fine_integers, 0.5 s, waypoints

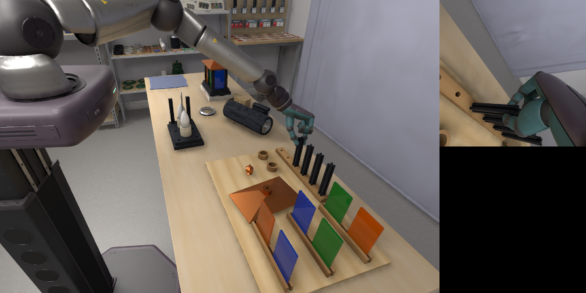R 699 179 130, 11 -47 -88, 97 22 0, 4, tips 15 32 124, 16 58 126, 6 44 66, -10 40 58, -21 39 53. Base. Camera 367 -487 578, 7 82 -56, 100 -8 1
69864,17860,12987,16938,21253,-4332,394,1550,3234,12416,1570,5817,12587,635,4438,6645,-961,4010,5845,-2093,3909,5327,0,0,0

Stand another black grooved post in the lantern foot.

67807,20854,20293,15586,22100,-4010,0,1620,4187,12150,1774,4938,12244,639,4543,6301,-1012,4145,5703,-2086,3999,5207,-10,2,0
